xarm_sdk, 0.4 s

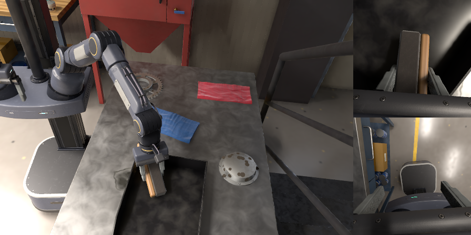R 373 58 245, 0 0 -100, 0 -100 0, 110. L 556 553 46, 19 6 -98, 28 -96 0, 54. Camera 1137 570 903, -71 7 -70, 5 100 4
right.set_servo_cartesian([372.7, 58.5, 244.6, 179.9, 0.1, 0.0])
right.set_gripper_position(850)
left.set_servo_cartesian([556.1, 553.3, 45.9, -179.9, -11.7, 16.5])
left.set_gripper_position(420)

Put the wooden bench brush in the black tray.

right.set_servo_cartesian([373.0, 58.6, 244.5, 179.9, 0.1, 0.0])
left.set_servo_cartesian([559.7, 556.1, 65.3, -180.2, -12.4, 15.5])
left.set_gripper_position(341)
